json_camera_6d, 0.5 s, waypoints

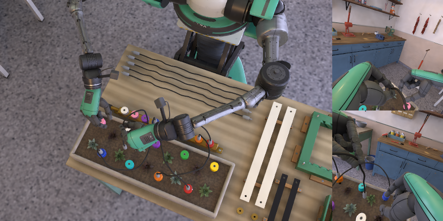R -208 38 1278, 36 57 73, -44 80 -41, 10, tips 15 29 124, 15 64 126, 7 44 74, -10 40 67, -21 40 59. L -137 55 1185, -55 -23 80, 73 -60 32, 0, tips 18 -39 125, 21 -52 126, 6 -45 63, -10 -43 56, -22 -42 51. Base. Camera 1413, -7 -36 -93
{"right": {"position": [-0.208, 0.038, 1.278], "rotation": [0.822, 0.174, -0.541, -0.438, 0.800, -0.409], "gripper": 0.010, "thumb": [0.015, 0.029, 0.124], "index": [0.015, 0.064, 0.126], "middle": [0.007, 0.044, 0.074], "ring": [-0.010, 0.040, 0.067], "little": [-0.021, 0.040, 0.059]}, "left": {"position": [-0.137, 0.055, 1.185], "rotation": [-0.408, -0.764, -0.499, 0.729, -0.602, 0.325], "gripper": 0.000, "thumb": [0.018, -0.039, 0.125], "index": [0.021, -0.052, 0.126], "middle": [0.006, -0.045, 0.063], "ring": [-0.010, -0.043, 0.056], "little": [-0.022, -0.042, 0.051]}, "base": [0.000, 0.000, 0.000]}

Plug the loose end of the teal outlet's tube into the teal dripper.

{"right": {"position": [-0.189, 0.095, 1.314], "rotation": [0.676, 0.197, -0.710, -0.541, 0.787, -0.296], "gripper": 0.010, "thumb": [0.015, 0.029, 0.124], "index": [0.015, 0.065, 0.126], "middle": [0.007, 0.044, 0.073], "ring": [-0.010, 0.040, 0.067], "little": [-0.021, 0.040, 0.058]}, "left": {"position": [-0.136, 0.056, 1.180], "rotation": [-0.408, -0.765, -0.499, 0.730, -0.601, 0.325], "gripper": 0.000, "thumb": [0.017, -0.055, 0.119], "index": [0.020, -0.037, 0.120], "middle": [0.007, -0.045, 0.063], "ring": [-0.011, -0.042, 0.056], "little": [-0.021, -0.042, 0.051]}, "base": [0.000, 0.000, 0.000]}
